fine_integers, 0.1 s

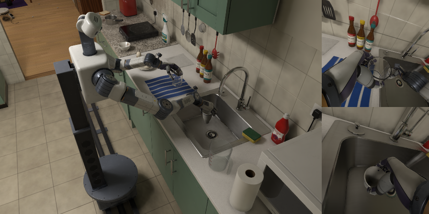R 750 -212 851, 19 21 -96, 86 -50 6, 69, tips 14 7 125, 21 93 127, 4 89 126, -12 88 122, -27 89 109. L 605 -3 1078, 27 -74 -62, -94 -34 -1, 69, tips 14 -3 125, 21 -87 126, 4 -87 125, -13 -82 121, -27 -88 110. Base. Camera -125 -1366 2106, 31 70 -65, 91 -42 -2
74975,-21183,85125,-26174,-15279,-4125,6854,1433,731,12488,2066,9277,12750,378,8893,12553,-1232,8801,12161,-2720,8949,10898,60507,-280,107757,20048,-14095,9831,6895,1442,-325,12469,2060,-8747,12561,380,-8693,12548,-1261,-8186,12145,-2742,-8790,10963,0,0,0

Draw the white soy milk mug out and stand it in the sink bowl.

74980,-21184,84526,-26201,-15270,-4165,5347,1504,3157,12269,1996,8482,12837,469,7305,12328,-1235,8853,12164,-2725,8952,10897,60442,-251,107852,20040,-14096,9841,5415,1547,-3530,12174,2099,-6960,12448,413,-7612,12433,-1262,-7765,12162,-2752,-8898,10960,0,23,1
